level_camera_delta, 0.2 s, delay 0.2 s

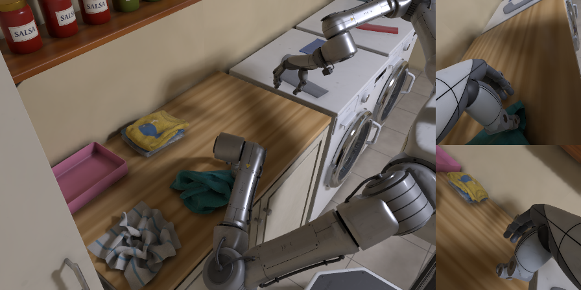R 236 712 1094, -19 98 9, -87 -21 44, 49, tips 13 18 134, 25 83 135, 7 83 135, -11 84 132. L 54 887 874, 1 100 5, -10 5 -99, 38, tips 14 -24 134, 25 -78 136, 6 -78 135, -11 -78 132. Base. Camera 915, 0 67 75, 100 0 0

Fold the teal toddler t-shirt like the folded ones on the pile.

R501500500500500500501t500500500i500500500m500500500r500500500 L501514499500500500499t500500500i500500500m500499500r500500500 B500500500
